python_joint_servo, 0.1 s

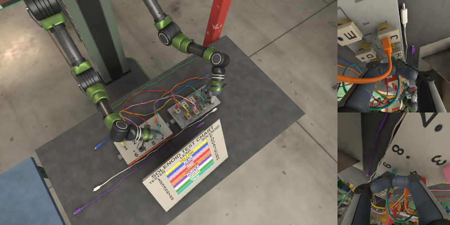R joints 2 39 66 53 -69 146, 750 -97 900, 3 51 -86, -79 -52 -33, 0, tips 0 -14 146, 12 -21 98, -12 6 142. L joints 11 38 72 45 -71 157, 748 214 910, 7 -47 -88, 92 -30 24, 0, tips 0 13 144, 12 22 98, -12 -7 142. Torso joints 539. Base. Camera 1035 -244 1979, -30 23 -93, 58 81 1
right.servo_j([0.043, 0.688, 1.153, 0.923, -1.203, 2.551])
right.gripper.move(0.000)
right.move_thumb(0.000, -0.014, 0.146)
right.move_index(0.012, -0.021, 0.098)
right.move_middle(-0.012, 0.006, 0.142)
left.servo_j([0.200, 0.668, 1.248, 0.786, -1.246, 2.749])
left.gripper.move(0.000)
left.move_thumb(0.000, 0.013, 0.144)
left.move_index(0.012, 0.022, 0.098)
left.move_middle(-0.012, -0.007, 0.142)
torso.move(0.539)
base.move(0.000, 0.000, 0.000)

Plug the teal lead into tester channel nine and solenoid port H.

right.servo_j([0.043, 0.687, 1.122, 0.933, -1.189, 2.531])
right.move_thumb(0.000, 0.000, 0.141)
right.move_middle(-0.012, -0.009, 0.133)
left.servo_j([0.198, 0.664, 1.224, 0.787, -1.230, 2.733])
left.move_thumb(0.000, -0.001, 0.139)
left.move_index(0.012, 0.021, 0.097)
left.move_middle(-0.012, 0.010, 0.134)
